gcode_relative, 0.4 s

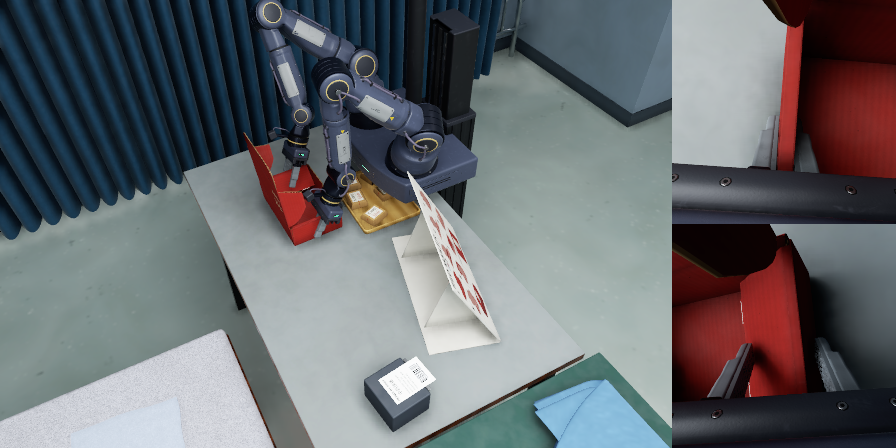R 397 -67 836, 43 25 -87, -1 -96 -28, 58. L 403 158 800, 43 1 -90, 2 -100 0, 9. Base. Camera 827 1351 2132, -26 -64 -72, -90 43 -6

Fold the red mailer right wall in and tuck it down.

T1 G91 G1 X0.1 Y-0.2 Z0.1 A-0.1 B0.1 C0.2 S40.1
T2 G91 G1 X0.0 Y0.0 Z0.0 A0.0 B0.0 C0.0 S0.0
